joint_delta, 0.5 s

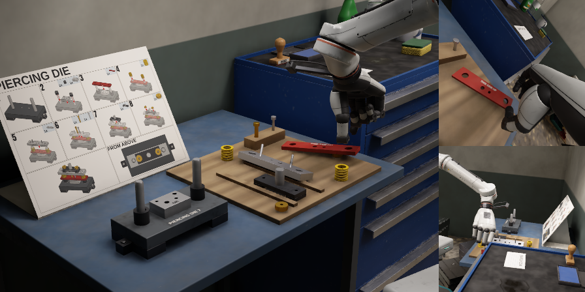R joints -8 1 116 -61 69 66, 550 -54 62, -10 -4 -99, 53 -85 -2, 28, tips 23 32 155, 23 101 156, 9 61 105, -14 57 94, -30 56 84. Torso joints 358. Base. Camera -554 966 645, 80 -47 -38, -51 -86 -1

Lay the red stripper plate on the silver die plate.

R500499501500499500572t503460522i504543521m499558570r500501499l501500500 B500500500
